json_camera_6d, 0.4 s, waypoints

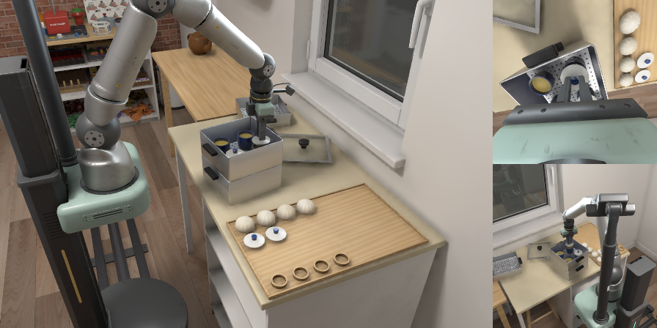R 46 -93 1310, 1 84 55, 24 53 -81, 14. Base. Camera 837, -1 -84 -55
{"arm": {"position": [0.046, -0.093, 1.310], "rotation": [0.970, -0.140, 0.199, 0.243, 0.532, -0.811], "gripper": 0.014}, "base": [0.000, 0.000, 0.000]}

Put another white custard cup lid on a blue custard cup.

{"arm": {"position": [0.047, -0.074, 1.321], "rotation": [0.970, -0.142, 0.198, 0.244, 0.532, -0.811], "gripper": 0.010}, "base": [0.000, 0.000, 0.000]}
